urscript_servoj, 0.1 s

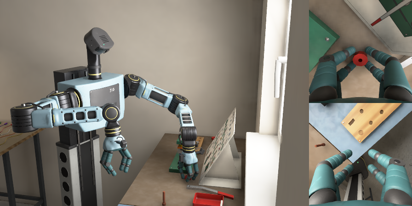R joints 103 69 -99 121 -94 87 -19, 443 -278 991, 16 -6 -98, -34 -94 0, 31, tips 19 -24 131, 19 24 131, -19 24 131, -19 -24 131. L joints 62 35 -81 88 -113 82 29, 489 153 796, 0 0 -100, 92 -39 -1, 18, tips 19 17 131, 19 -18 131, -19 -17 131, -19 17 131. Torso joints 692. Base. Camera 1299 -1157 1581, -59 77 -26, 80 60 -2
servoj([1.7997, 1.2054, -1.7290, 2.1043, -1.6408, 1.5252, -0.3252]) # right
rq_move(183) # right
set_thumb([0.019, -0.024, 0.131]) # right
set_index([0.019, 0.024, 0.131]) # right
set_middle([-0.019, 0.024, 0.131]) # right
set_ring([-0.019, -0.024, 0.131]) # right
servoj([1.0773, 0.6180, -1.4060, 1.5309, -1.9666, 1.4336, 0.5076]) # left
rq_move(213) # left
set_thumb([0.019, 0.017, 0.131]) # left
set_index([0.019, -0.018, 0.131]) # left
set_middle([-0.019, -0.017, 0.131]) # left
set_ring([-0.019, 0.017, 0.131]) # left
set_torso([0.692])
set_base([0.000, 0.000, 0.0000])

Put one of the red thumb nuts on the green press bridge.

rq_move(182) # right
rq_move(231) # left
set_thumb([0.019, 0.012, 0.131]) # left
set_index([0.019, -0.014, 0.131]) # left
set_middle([-0.019, -0.014, 0.131]) # left
set_ring([-0.019, 0.012, 0.131]) # left
